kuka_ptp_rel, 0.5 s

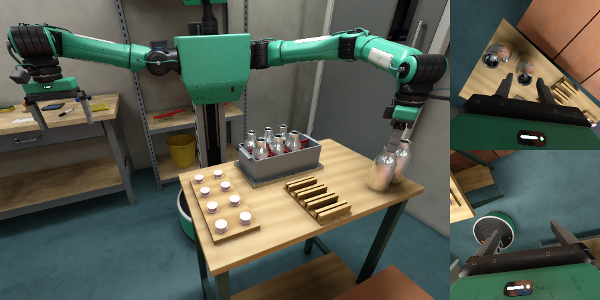R joints 5 105 -1 110 105 -89 19, 440 -536 257, 0 0 -100, 0 -100 0, 110. L joints 99 41 -106 65 -80 84 -123, 735 372 162, 0 0 -100, 56 -83 0, 52. Torso joints 585. Base. Camera 1134 -253 466, -85 23 -48, 29 96 -4

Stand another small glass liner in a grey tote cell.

L: PTP_REL {A1 -1.35, A2 0.06, A3 -0.10, A4 0.15, A5 -0.51, A6 -1.37, A7 0.14}
